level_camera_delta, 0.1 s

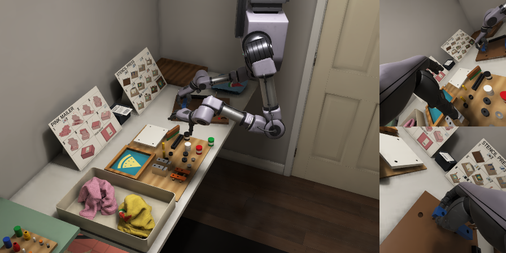R -23 1372 2116, 0 100 0, -100 0 9, 19, tips 15 29 124, 22 63 125, 5 63 125, -12 43 55, -28 40 51. L -19 1162 1617, -22 94 27, 59 34 -73, 96, tips 15 12 123, 26 -105 124, 5 -106 125, -16 -106 122, -40 -102 103. Base. Camera 1450, 1 59 81, 100 -1 0

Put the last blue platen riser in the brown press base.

R499501500502500500485t504533485i499484494m500481490r500500500l500500500 L500500500 B500500500
